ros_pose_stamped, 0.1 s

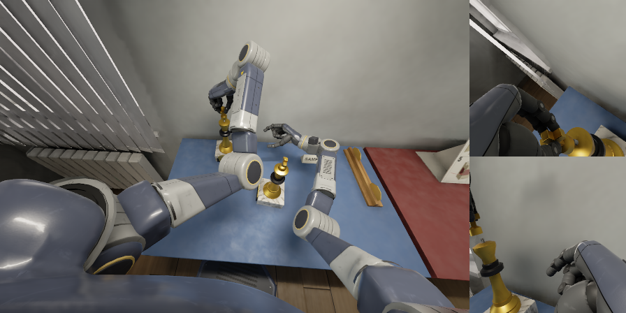R 612 4 959, -17 85 -50, 84 39 38, 39, tips 15 9 124, 15 84 125, 7 43 74, -10 40 66, -21 39 60. L 595 204 1082, -1 0 -100, -14 -99 0, 7, tips 15 -35 124, 24 -57 125, 7 -57 125, -10 -42 56, -22 -41 51. Base. Head 16 54. Camera 106 19 1475, 57 16 -81, 27 -96 0
right_pose: {position: {x: 0.6118, y: 0.0044, z: 0.9588}, orientation: {x: -0.384, y: -0.775, z: -0.397, w: 0.308}}
right_gripper: {position: 0.0394}
right_thumb: {thumb_x: 0.0150, thumb_y: 0.0094, thumb_z: 0.1245}
right_index: {index_x: 0.0154, index_y: 0.0842, index_z: 0.1254}
right_middle: {middle_x: 0.0066, middle_y: 0.0433, middle_z: 0.0743}
right_ring: {ring_x: -0.0100, ring_y: 0.0405, ring_z: 0.0658}
right_little: {little_x: -0.0211, little_y: 0.0389, little_z: 0.0595}
left_pose: {position: {x: 0.5953, y: 0.2043, z: 1.0816}, orientation: {x: -0.997, y: 0.072, z: 0.003, w: 0.001}}
left_gripper: {position: 0.0069}
left_thumb: {thumb_x: 0.0150, thumb_y: -0.0348, thumb_z: 0.1241}
left_index: {index_x: 0.0237, index_y: -0.0565, index_z: 0.1255}
left_middle: {middle_x: 0.0066, middle_y: -0.0571, middle_z: 0.1253}
left_ring: {ring_x: -0.0104, ring_y: -0.0419, ring_z: 0.0563}
left_little: {little_x: -0.0217, little_y: -0.0410, little_z: 0.0511}
base: {forward: 0.0000, left: 0.0000, turn_left: 0.000}
head: {pan: 0.271, tilt: 0.934}

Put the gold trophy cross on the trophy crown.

right_pose: {position: {x: 0.6114, y: 0.0046, z: 0.9590}, orientation: {x: -0.384, y: -0.775, z: -0.397, w: 0.308}}
right_gripper: {position: 0.0392}
right_thumb: {thumb_x: 0.0151, thumb_y: 0.0091, thumb_z: 0.1245}
right_index: {index_x: 0.0154, index_y: 0.0844, index_z: 0.1254}
right_middle: {middle_x: 0.0066, middle_y: 0.0433, middle_z: 0.0744}
right_little: {little_x: -0.0208, little_y: 0.0390, little_z: 0.0589}
left_pose: {position: {x: 0.6034, y: 0.2069, z: 1.0799}, orientation: {x: -0.998, y: 0.057, z: 0.000, w: 0.002}}
left_gripper: {position: 0.0000}
left_thumb: {thumb_x: 0.0168, thumb_y: -0.0488, thumb_z: 0.1194}
left_index: {index_x: 0.0228, index_y: -0.0491, index_z: 0.1226}
left_middle: {middle_x: 0.0061, middle_y: -0.0510, middle_z: 0.1222}
left_ring: {ring_x: -0.0106, ring_y: -0.0421, ring_z: 0.0561}
left_little: {little_x: -0.0212, little_y: -0.0410, little_z: 0.0510}
base: {forward: 0.0001, left: -0.0001, turn_left: 0.000}
